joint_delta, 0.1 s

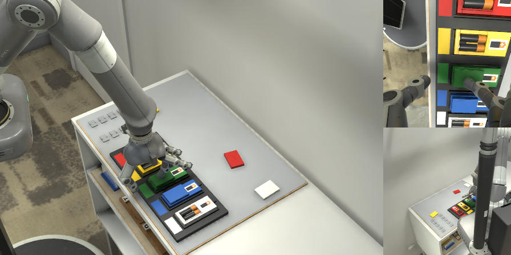R joints 40 36 21 128 -41 24 -12, 446 -143 69, 2 0 -100, 96 29 2, 66, tips 0 -46 175, 30 125 157, 0 43 176, -30 123 159. Torso joints 902. Base. Camera 299 -1163 1248, 19 70 -69, 96 -29 -2

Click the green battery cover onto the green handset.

R493521494491477499523502t500500500i500500500m500500502r500503497 B500500500
